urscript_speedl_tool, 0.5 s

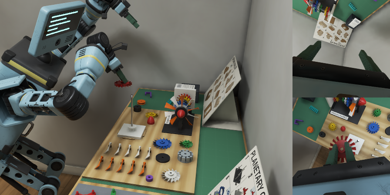R -95 448 1252, 48 85 22, 41 1 -91, 21. L -50 236 1484, 70 71 8, -11 0 99, 110. Base. Camera 1503, 1 39 92, 100 -2 0

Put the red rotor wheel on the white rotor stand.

speedl(in_tool([-0.085, 0.112, -0.031, 0.00, 0.00, 0.00]), a=5) # right
rq_move(255) # right
speedl(in_tool([0.000, 0.000, 0.000, 0.00, 0.00, 0.00]), a=5) # left
rq_move(0) # left
set_base([0.000, 0.000, 0.000])
